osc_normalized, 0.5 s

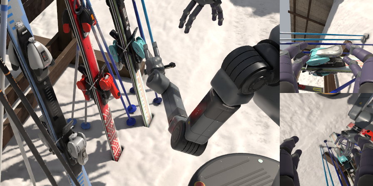R 631 -46 750, 0 0 -100, 0 100 0, 151, tips 22 -87 176, 22 87 176, -22 87 176, -22 -87 176. L 795 71 497, 88 -44 -19, -30 -20 -93, 106, tips 22 63 176, 22 -62 176, -22 -62 176, -22 62 176. Camera -576 971 1630, 65 -40 -64, -47 -88 8

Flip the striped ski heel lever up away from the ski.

[0.000, 0.000, 0.000, 0.000, 0.000, 0.000, -1.00, 0.000, 0.000, 0.000, 0.000, 0.000, 0.000, 0.000, 0.000, 0.000, 0.000, 0.000, 0.000, -0.500, -0.226, 0.202, -0.008, -0.001, 0.002, -0.64, 0.000, 0.041, 0.001, 0.000, -0.043, 0.001, 0.000, -0.044, 0.001, 0.000, 0.043, 0.001]
